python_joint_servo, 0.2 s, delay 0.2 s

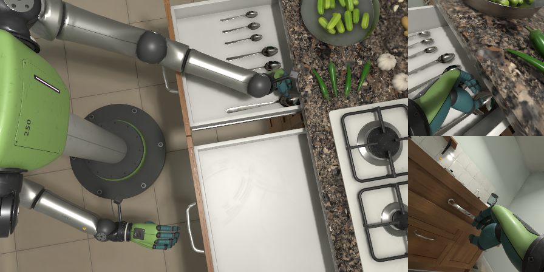R joints -30 -9 24 106 -60 26 61, 394 -312 16, 77 -4 -64, 63 -4 77, 19, tips 15 30 124, 21 64 125, 4 64 125, -12 65 122, -28 67 109. L joints 49 2 -29 40 -6 -63 130, 771 173 35, 58 -33 -75, -5 -93 37, 19, tips 15 -30 125, 24 -64 125, 6 -64 125, -10 -40 66, -21 -39 59. Camera 492 -144 1196, -1 13 -99, 100 4 0
right.servo_j([-0.517, -0.163, 0.412, 1.852, -1.045, 0.447, 1.061])
right.gripper.move(0.019)
right.move_thumb(0.015, 0.030, 0.124)
right.move_index(0.021, 0.064, 0.125)
right.move_middle(0.004, 0.064, 0.125)
right.move_ring(-0.012, 0.065, 0.122)
right.move_little(-0.028, 0.067, 0.109)
left.servo_j([0.854, 0.031, -0.504, 0.705, -0.098, -1.108, 2.273])
left.gripper.move(0.019)
left.move_thumb(0.015, -0.030, 0.125)
left.move_index(0.024, -0.064, 0.125)
left.move_middle(0.006, -0.064, 0.125)
left.move_ring(-0.010, -0.040, 0.066)
left.move_little(-0.021, -0.039, 0.059)

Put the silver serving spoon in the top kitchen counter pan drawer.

right.gripper.move(0.020)
right.move_thumb(0.015, 0.029, 0.124)
left.servo_j([0.861, 0.021, -0.505, 0.652, -0.106, -1.067, 2.283])
left.move_thumb(0.015, -0.029, 0.125)
